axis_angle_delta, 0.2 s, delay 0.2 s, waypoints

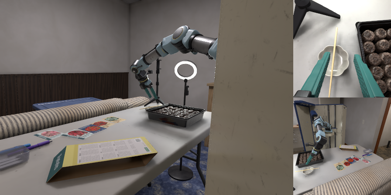R 352 -851 111, -47 -33 -82, -57 82 -1, 48. Camera 525 333 313, -11 -98 -17, -99 11 2

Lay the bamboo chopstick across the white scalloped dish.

position: 0.5 2.7 3.5; rotation: 0.81 -0.06 0.58 0.4; gripper: 8.0
